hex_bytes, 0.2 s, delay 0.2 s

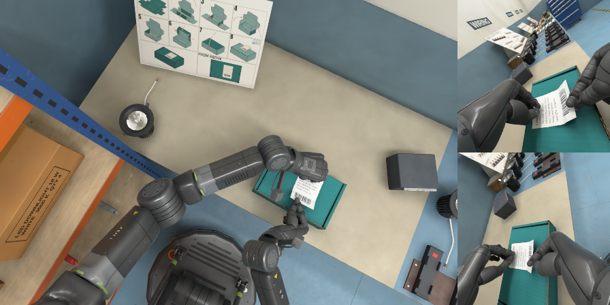R 211 897 57, 19 39 90, 77 51 -38, 0, tips 7 49 121, 18 41 122, 7 44 74, -10 40 66, -22 39 60. L 258 905 130, 21 98 -3, -97 21 15, 0, tips 14 -42 124, 21 -52 126, 4 -50 125, -12 -51 122, -28 -53 109. Base. Camera 1762, 1 97 22, 100 -1 0

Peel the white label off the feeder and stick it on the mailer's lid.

7FE7FA7FA800800800FE8800800800800800800800800800800800800800800800809807816800800800FFF8137507A67FD85A7D180383E7E8800800800800800800800800800
